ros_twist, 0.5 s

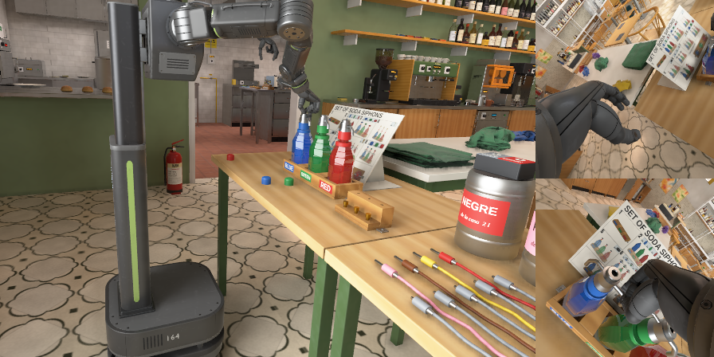R 532 -139 977, 1 0 -100, 99 17 1, 0, tips 17 37 67, 12 52 107, 5 36 62, -9 34 56, -19 32 50. L 546 300 1204, 0 -1 -100, -90 44 0, 44, tips 13 -11 104, 20 -68 106, 6 -67 105, -9 -34 56, -18 -33 50. Base. Camera -160 -1330 1123, 40 88 -28, 92 -40 5

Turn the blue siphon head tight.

right_twist: {linear: {x: 0.042, y: -0.008, z: 0.018}, angular: {x: 0.00, y: 0.00, z: 0.00}}
right_gripper: {position: 0.000}
right_thumb: {thumb_x: 0.000, thumb_y: 0.000, thumb_z: 0.000}
right_index: {index_x: 0.002, index_y: -0.007, index_z: -0.007}
right_middle: {middle_x: 0.000, middle_y: 0.000, middle_z: 0.000}
right_ring: {ring_x: 0.000, ring_y: 0.000, ring_z: 0.000}
right_little: {little_x: 0.000, little_y: 0.000, little_z: 0.000}
left_twist: {linear: {x: -0.001, y: 0.001, z: 0.000}, angular: {x: 0.00, y: 0.00, z: 0.00}}
left_gripper: {position: 0.044}
left_thumb: {thumb_x: 0.000, thumb_y: 0.000, thumb_z: 0.000}
left_index: {index_x: 0.000, index_y: 0.000, index_z: 0.000}
left_middle: {middle_x: 0.000, middle_y: 0.000, middle_z: 0.000}
left_ring: {ring_x: 0.000, ring_y: 0.000, ring_z: 0.000}
left_little: {little_x: 0.000, little_y: 0.000, little_z: 0.000}
cmd_vel: {linear: {x: 0.000, y: 0.000}, angular: {z: 0.000}}
